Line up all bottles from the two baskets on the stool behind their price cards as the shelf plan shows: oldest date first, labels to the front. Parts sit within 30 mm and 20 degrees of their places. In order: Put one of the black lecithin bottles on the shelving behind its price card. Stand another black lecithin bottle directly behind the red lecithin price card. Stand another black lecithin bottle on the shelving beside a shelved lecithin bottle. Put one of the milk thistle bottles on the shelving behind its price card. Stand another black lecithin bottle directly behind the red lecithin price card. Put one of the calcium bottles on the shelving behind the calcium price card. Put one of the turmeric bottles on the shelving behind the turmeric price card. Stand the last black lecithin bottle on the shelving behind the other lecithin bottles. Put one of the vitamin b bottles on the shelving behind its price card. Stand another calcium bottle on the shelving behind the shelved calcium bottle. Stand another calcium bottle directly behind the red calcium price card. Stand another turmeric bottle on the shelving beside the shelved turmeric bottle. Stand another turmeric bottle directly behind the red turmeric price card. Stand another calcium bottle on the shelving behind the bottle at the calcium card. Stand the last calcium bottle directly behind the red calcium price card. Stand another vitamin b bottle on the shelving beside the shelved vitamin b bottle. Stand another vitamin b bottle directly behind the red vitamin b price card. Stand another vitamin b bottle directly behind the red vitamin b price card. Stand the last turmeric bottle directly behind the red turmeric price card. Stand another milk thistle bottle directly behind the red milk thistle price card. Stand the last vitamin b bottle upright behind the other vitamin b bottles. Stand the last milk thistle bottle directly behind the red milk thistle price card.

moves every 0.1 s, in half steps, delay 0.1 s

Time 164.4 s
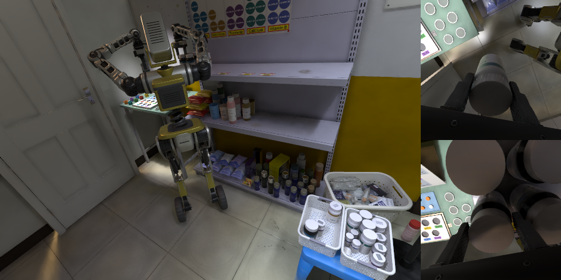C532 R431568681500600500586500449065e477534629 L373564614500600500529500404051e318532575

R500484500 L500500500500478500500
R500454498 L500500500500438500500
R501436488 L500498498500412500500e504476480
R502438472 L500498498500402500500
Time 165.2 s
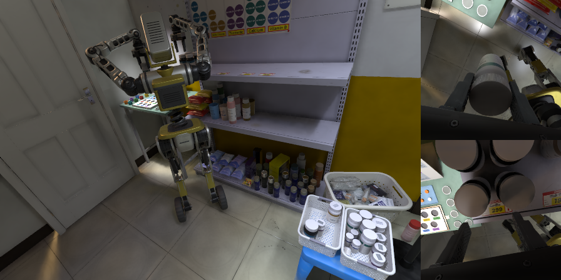C532 R433554668500600500586500449065e481526624 L373564614500600500596500473051e319526570

R514524382e589492468 L500498500500402500500
R516536383e580500471 L500498500500400500500
R515540387e568504472 L500500500500400500500
R512538398498500502500e553504475 L500500500500400500500
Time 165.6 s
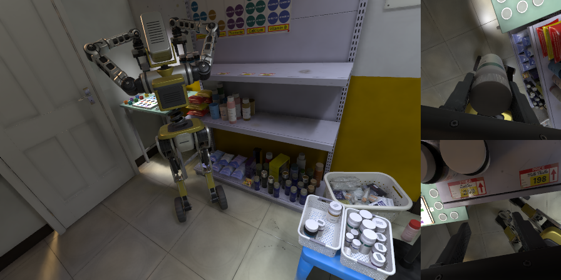C532 R438560640500600501586500449065e503524616 L373564614500600500585500552051e322520565

R509530422 L500498500502416500500
R505516458 L500498500500454500500
L500500500500486500500
hold
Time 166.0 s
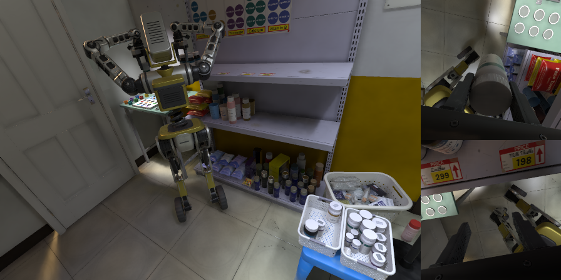C532 R439564630500600500586500449065e508524613 L373564614500600500559500581051e324518562

hold
L500498500 B498500499
B493500495
B484500488
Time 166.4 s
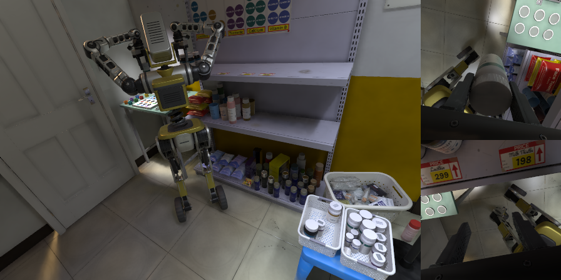C532 R440564629500600500586500448065e509524612 L374564614500600500559500580051e324518562

B473500481
B463501474
R503500496 B455502468
L500498498 B448502463
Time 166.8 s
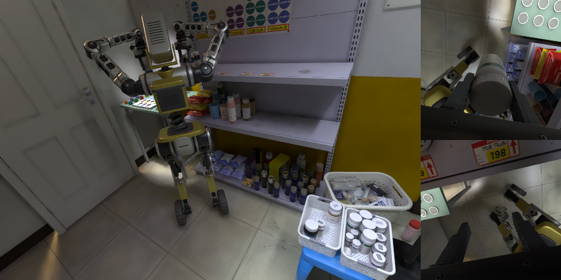C532 R448564616500600500582500443065e514524599 L381564605500600500564500577051e328518557

R500500498 B442502459
L502498498 B437502455
B434503452
B432503451
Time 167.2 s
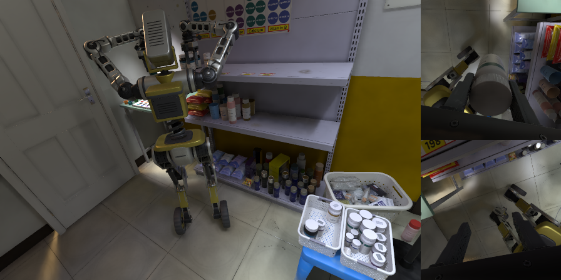C532 R464564584500600500573500432065e527525553 L396564582500600500575500567051e337518542

B431503451
B431503451
B434503453
B438503455
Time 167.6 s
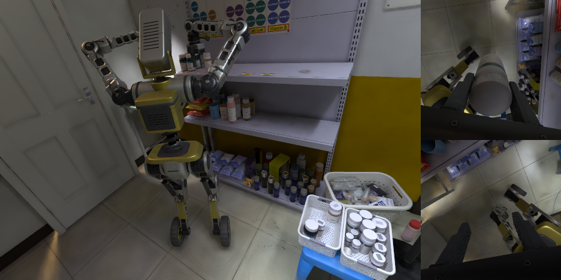C532 R474564548500600500562500422065e533525509 L407564556500600500584500555051e343518526

B443503459
B449502463
B457501469
B465500475
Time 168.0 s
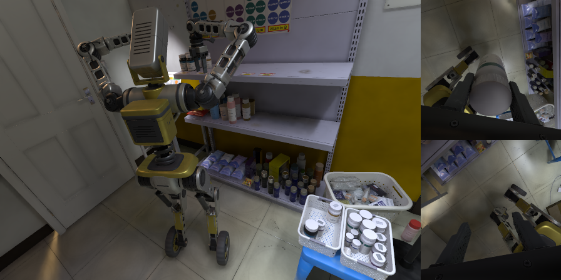C532 R479564523500600500554500416065e533525482 L413564538500600501589500546051e345518516

B474500482
L499500502 B484500488
B494500494
B505500493
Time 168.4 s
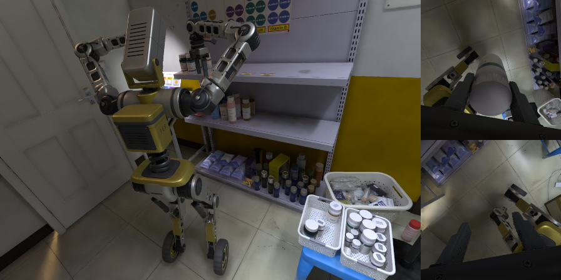C532 R480564511500600500550500413065e532525464 L415564529500600501591500542051e346518509

B516500484
B526500470
L503500503 B536499457
B545498447
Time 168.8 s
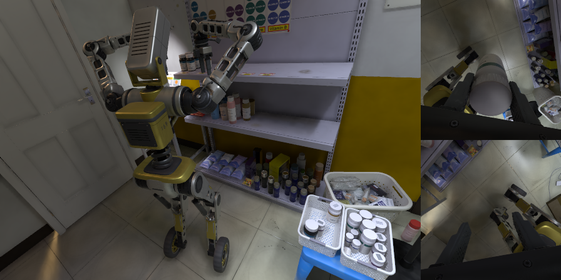C532 R488564516500600500543500410065e537525465 L425564540500600501594500534051e355518524

B553497438
B560496431
R502500499500502500500 L503500501 B564495426
B566495424
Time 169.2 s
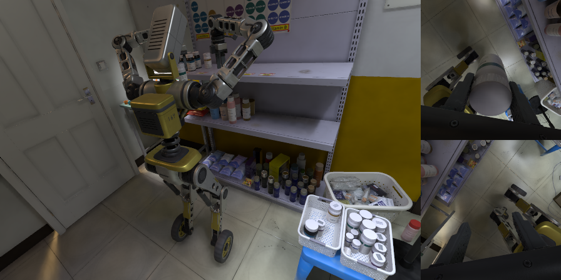C532 R508564524500600500527500404065e545525465 L450564558500600500598500518051e374518550

B566495423
R502500499 L500498497 B565495424
B563496427
B558497433
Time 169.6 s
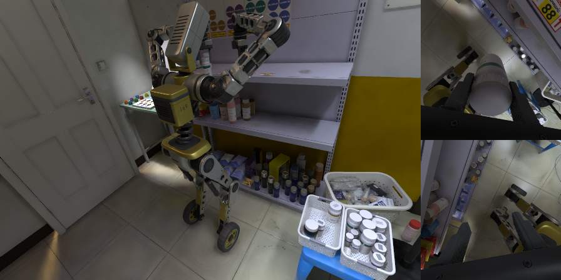C532 R540564530500600500500500400065e562525462 L492564577500600500600500492051e422518592

B551497441
B542498451
B533499461
B523499473
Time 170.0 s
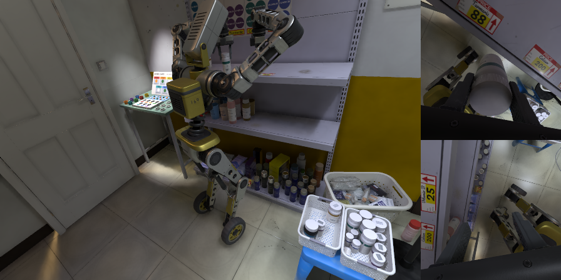C532 R559565529500600500485500401065e571525459 L519564583500600500597500477051e452518609

B513499485
R497498501500498500500 L496498499
hold
hold
